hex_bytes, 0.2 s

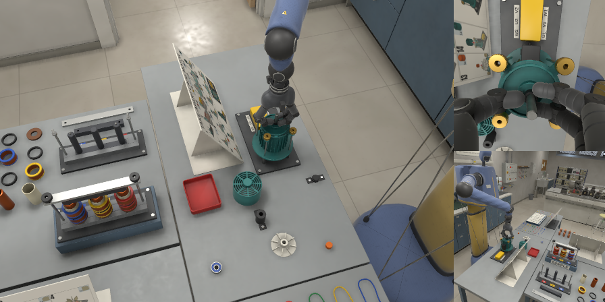R 167 1175 908, 3 100 1, 97 -3 26, 9, tips 0 -18 158, 15 13 160, -15 13 160. Base. Camera 1357, 0 83 56, 100 0 0

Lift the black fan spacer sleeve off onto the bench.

800808786800800800F5E800800800800800800800800800800800800
